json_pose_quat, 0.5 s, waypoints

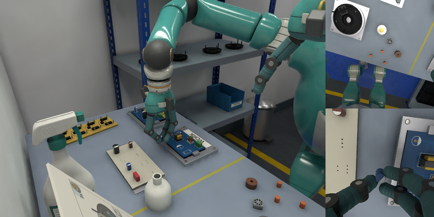R 425 -410 65, 0 0 -100, -100 10 0, 3, tips 0 -11 145, 12 12 147, -12 6 146. L 431 -84 282, 0 0 -100, 0 -100 0, 126, tips 0 75 145, 12 -74 147, -12 -74 147. Camera 828 -15 435, -65 -62 -44, -68 73 -3
{"right": {"position": [0.425, -0.410, 0.065], "rotation": [0.002, 0.672, -0.741, -0.001], "gripper": 0.003, "thumb": [0.000, -0.011, 0.145], "index": [0.012, 0.012, 0.147], "middle": [-0.012, 0.006, 0.146]}, "left": {"position": [0.431, -0.084, 0.282], "rotation": [0.000, 1.000, 0.000, 0.000], "gripper": 0.126, "thumb": [0.000, 0.075, 0.145], "index": [0.012, -0.074, 0.147], "middle": [-0.012, -0.074, 0.147]}}

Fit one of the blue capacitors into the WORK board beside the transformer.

{"right": {"position": [0.364, -0.439, 0.057], "rotation": [0.005, 0.872, -0.490, -0.007], "gripper": 0.000, "thumb": [0.000, -0.008, 0.144], "index": [0.012, 0.008, 0.145], "middle": [-0.012, 0.007, 0.146]}}
